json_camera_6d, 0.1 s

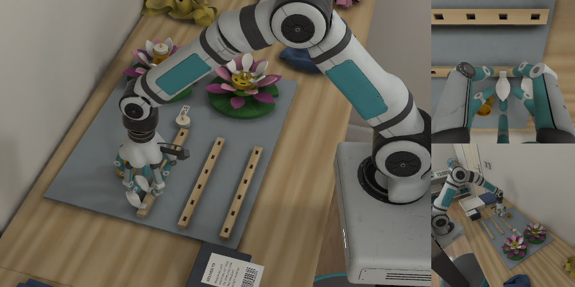R -166 85 1587, -3 70 71, -95 20 -24, 53, tips 0 -41 147, 39 -13 146, 16 22 147, -21 30 147, -25 -9 147. Base. Camera 1246, 3 -71 -71
{"arm": {"position": [-0.166, 0.085, 1.587], "rotation": [0.313, 0.680, -0.663, -0.950, 0.204, -0.238], "gripper": 0.053, "thumb": [0.000, -0.041, 0.147], "index": [0.039, -0.013, 0.146], "middle": [0.016, 0.022, 0.147], "ring": [-0.021, 0.030, 0.147], "little": [-0.025, -0.009, 0.147]}, "base": [0.000, 0.000, 0.000]}

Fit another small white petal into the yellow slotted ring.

{"arm": {"position": [-0.165, 0.090, 1.593], "rotation": [0.313, 0.680, -0.663, -0.950, 0.203, -0.239], "gripper": 0.053, "thumb": [0.000, -0.040, 0.147], "index": [0.039, -0.013, 0.146], "middle": [0.016, 0.022, 0.147], "ring": [-0.021, 0.030, 0.147], "little": [-0.025, -0.008, 0.147]}, "base": [0.000, 0.000, 0.000]}
